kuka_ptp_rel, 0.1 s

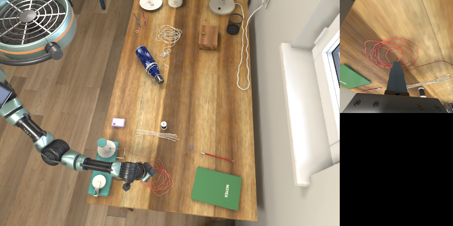R joints -2 56 -47 55 52 -83 -53, 569 296 789, 3 35 -94, -100 -4 -4, 0. Torso joints 533. Camera 839 192 1954, -35 27 -90, 63 78 -1

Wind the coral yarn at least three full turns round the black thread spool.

PTP_REL {A1 1.64, A2 -0.50, A3 -0.81, A4 4.35, A5 -0.86, A6 -0.41, A7 -0.55}
